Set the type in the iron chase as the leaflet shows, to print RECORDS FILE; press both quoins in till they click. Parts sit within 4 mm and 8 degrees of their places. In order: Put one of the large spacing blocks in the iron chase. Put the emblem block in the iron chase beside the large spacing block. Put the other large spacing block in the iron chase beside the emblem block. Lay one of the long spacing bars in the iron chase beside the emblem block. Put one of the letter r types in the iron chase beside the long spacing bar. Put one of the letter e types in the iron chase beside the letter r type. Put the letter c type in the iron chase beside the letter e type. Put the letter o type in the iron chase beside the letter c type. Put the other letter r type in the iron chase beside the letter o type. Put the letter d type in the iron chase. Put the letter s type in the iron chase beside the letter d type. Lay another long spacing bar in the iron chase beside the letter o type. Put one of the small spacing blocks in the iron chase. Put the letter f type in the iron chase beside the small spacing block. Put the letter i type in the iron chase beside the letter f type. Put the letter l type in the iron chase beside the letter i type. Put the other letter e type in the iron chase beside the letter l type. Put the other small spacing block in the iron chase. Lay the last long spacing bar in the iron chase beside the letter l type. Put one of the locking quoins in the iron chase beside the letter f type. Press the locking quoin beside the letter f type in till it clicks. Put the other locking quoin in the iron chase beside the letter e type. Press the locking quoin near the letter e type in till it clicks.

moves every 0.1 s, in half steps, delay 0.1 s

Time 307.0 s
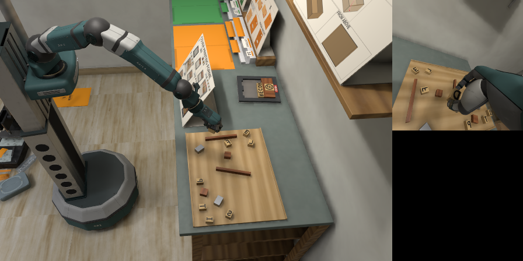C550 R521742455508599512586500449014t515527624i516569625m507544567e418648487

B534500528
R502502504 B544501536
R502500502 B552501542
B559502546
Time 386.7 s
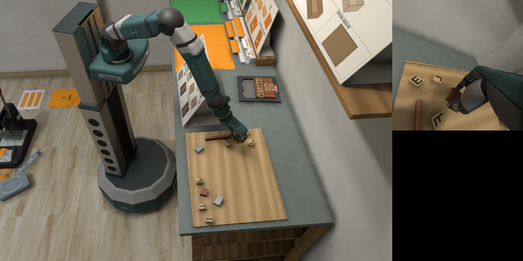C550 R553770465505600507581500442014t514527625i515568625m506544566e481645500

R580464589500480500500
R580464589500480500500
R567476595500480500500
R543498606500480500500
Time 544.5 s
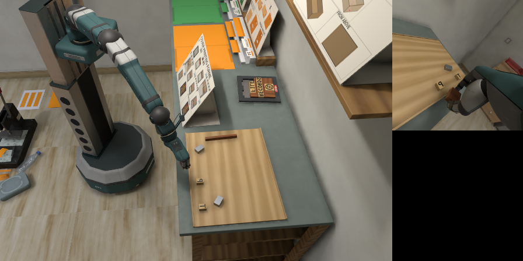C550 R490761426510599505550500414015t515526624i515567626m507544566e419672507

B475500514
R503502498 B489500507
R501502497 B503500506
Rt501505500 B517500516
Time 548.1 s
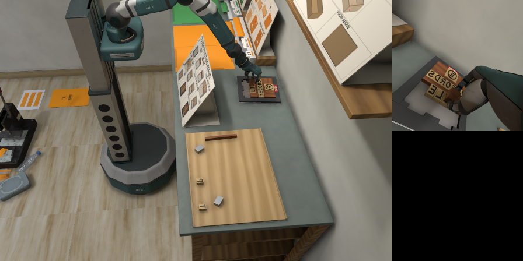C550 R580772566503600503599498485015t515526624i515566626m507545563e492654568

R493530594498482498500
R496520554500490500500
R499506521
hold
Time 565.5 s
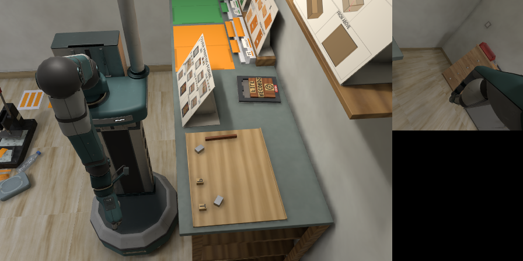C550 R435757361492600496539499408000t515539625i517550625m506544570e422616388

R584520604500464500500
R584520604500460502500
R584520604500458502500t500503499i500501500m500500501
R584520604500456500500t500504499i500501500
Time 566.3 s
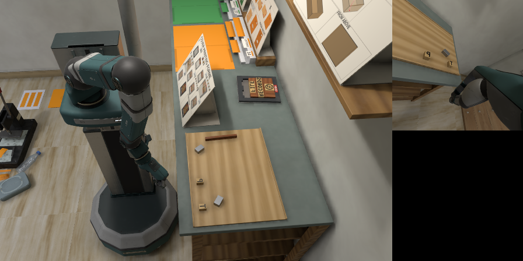C550 R468765403494599490585500447000t515538625i517549625m506544572e460627403

hold
Rt500503499
hold
R502502501500500500500
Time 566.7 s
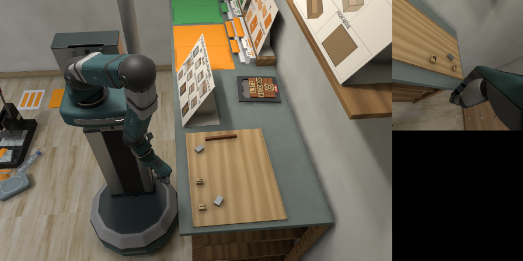C550 R469765405494599490586500449000t515538625i517549625m506544573e464628406

hold
R500500500t500504499
hold
hold
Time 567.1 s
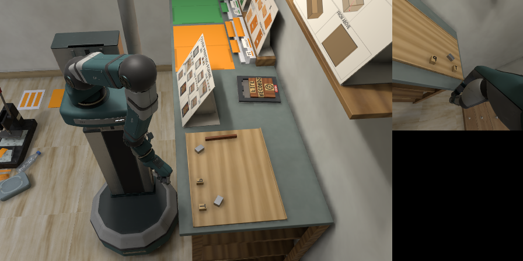C550 R470766405494599491586500449000t515538625i517549625m506544573e464628406

hold
Rt500503499
hold
hold
hold
Rt500504499
hold
hold
Rt500503499i500502500
hold
hold
hold
Rm500500499
hold
hold
hold
hold
hold
hold
hold
hold
Ri500502500
hold
hold
hold
hold
hold
hold
hold
Ri500502500
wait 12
R549506482503500497500
R599512467507500494500
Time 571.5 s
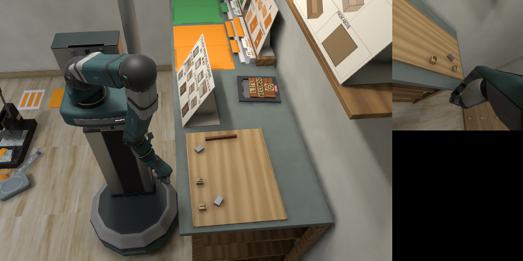C550 R470766405494599491586500449000t514538625i518549625m506544572e464628406

R619512474509500496500
R616510495509496496500
R609508534509490494500
R600508567509486494500
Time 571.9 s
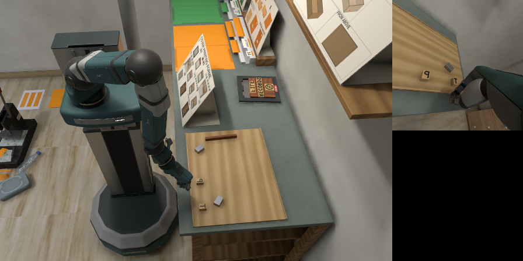C550 R493768400497600496587501450000t514538625i518549625m506544572e468627413

R598510584509484494500
R591510592507480496500
R564508608501470498500
R536506627494460499500
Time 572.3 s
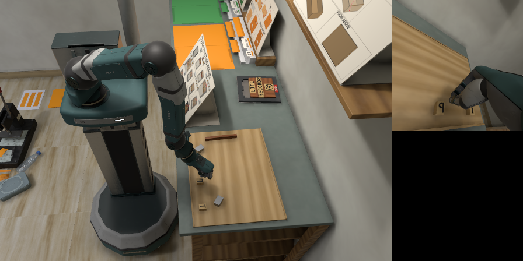C550 R514771416500600502592500461000t514538625i518549625m506544572e477630426

R522506637490454502500
R518508638490452502500
R518508638490452500500
R518508638489452498500
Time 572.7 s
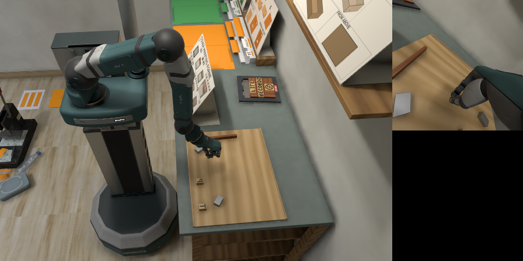C550 R520772443499600496600500492000t514538625i518549625m506544572e482631444

R518506638491454498500
R515508634491456498500
R511520610493464497500
R507530581495474497500
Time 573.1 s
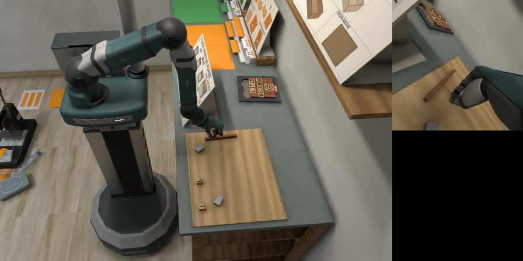C550 R525774470503599489596500526000t514538625i518549625m506544572e483634463

R503522547498486499500
R498508519
hold
hold
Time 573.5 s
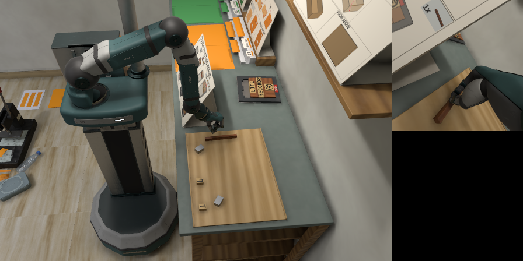C550 R526778481505599487593500538000t514538625i518549625m506544572e484638470

hold
hold
hold
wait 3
R500510500
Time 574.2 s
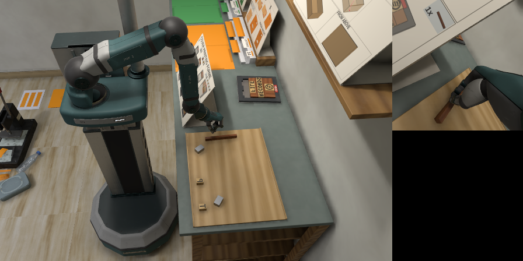C550 R525778481505599487593500538000t514538625i518549625m506544572e484638470

R500520500
R500522500
R500522500
R498522500
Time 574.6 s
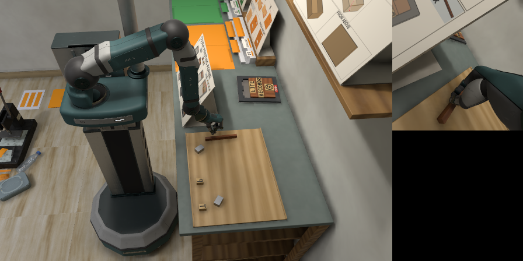C550 R526781481505599487593500538000t514538625i518549625m506544572e485641471

R500520500
R498514500
R500504498
R502500489500502500500
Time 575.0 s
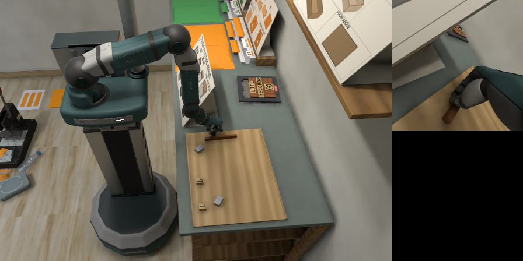C550 R525785481505599487593500538000t514538625i518549625m506544572e486645471

R501498479500504500500
R502500475500506500500
R502500475500506500500
R502500475500506500500
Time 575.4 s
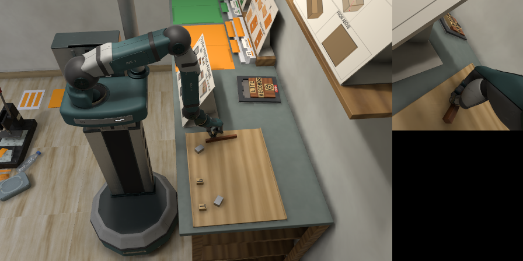C550 R526785478505599487594500535000t514538625i518549625m506544572e486645469

R504498474500506500500
R506500474500506500500
R506500474500506500500
R506500474500506500500
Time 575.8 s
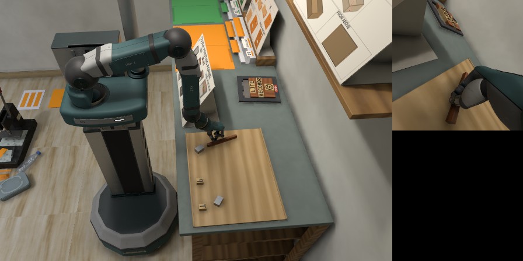C550 R527785472504599487595500531000t514538625i518549625m506544572e487645465

R508498473500506500500i500503500
R511500475500506500500
R511500477
R511500477500504500500i500502500
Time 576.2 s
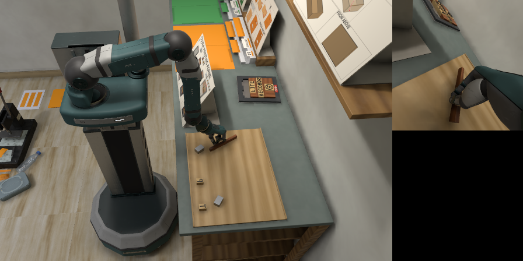C550 R529785467504599487596500527000t515538625i518550625m506544572e487645461

R511500477500506500500t500504498i500500499
R513500476500506500500t500507498i500497499m500500499
R515500476500504500500t501509497i500496498m500500498
R515498478500504500500t501510497i500495498m500500497
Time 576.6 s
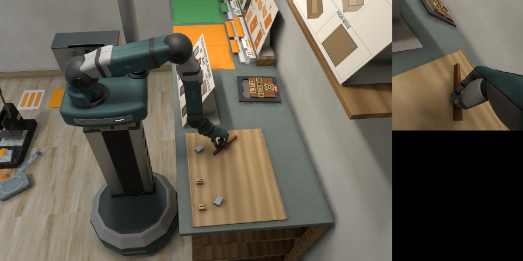C550 R531785462503599487597500523000t514538624i518549625m506544572e488646458

R514498480500504500500m500500497
R516500480500504500500m500500497
R516500480500504500500t502509498i501497499m500500497
R509500488t501505499i500501500
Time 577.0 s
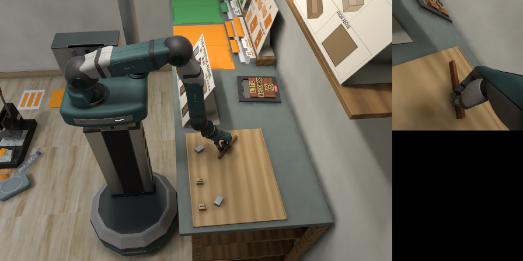C550 R535785458502599486598500520000t514538624i517548624m506544568e488646455

Rt501504499i500502500m500500501
R495500505t501503499i500503501m500500503
R490490511500498500500m500500504
R490450511i500502500m500500504
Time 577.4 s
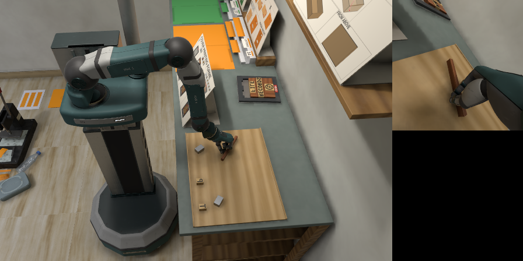C550 R535785457502599487598500519000t514538625i517549625m506544568e488647455

R490416511500498500500t501505498i501498499m500500502
R492434508500498500500m500500499
Rt501503499i500501500m500500499
Rt501504499i500501500
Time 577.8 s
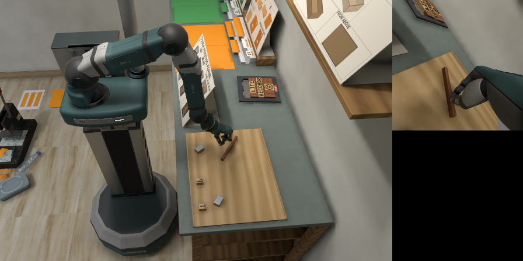C550 R533773459503599487598500521000t514539624i518549625m506544571e484635456

R502500500500500500500
hold
hold
hold
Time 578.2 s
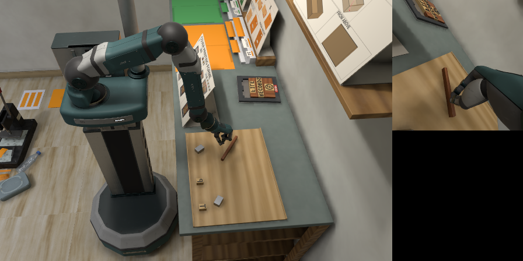C550 R534773459503599487598500521000t514538624i518549625m506544570e484634456

Ri500502500
Rt501504499
hold
Rt500503499
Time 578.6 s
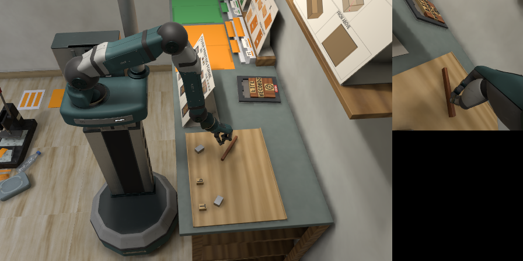C550 R534773459503599487598500521000t514538624i518549625m506544570e484634456

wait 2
Ri500502500
R504502499508512500500t500502499i500503501
R514502497525534502500t500496500i499509502m500500502
R519504494537552502500t500488500i498520503m500500503
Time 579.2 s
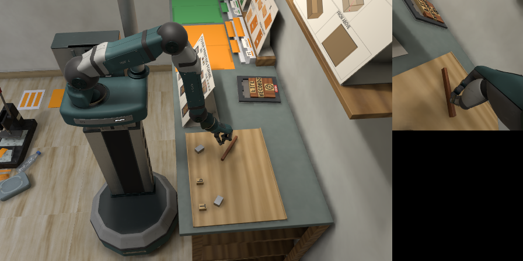C550 R534773459502599489598500517000t514538624i518549625m506544570e484635456

R519506492543560498500t501487500i498519501m500500504
R519506492544560494500i498516500
R519506492544558488500i498508498
R515514494540550485500t500499500i499501498
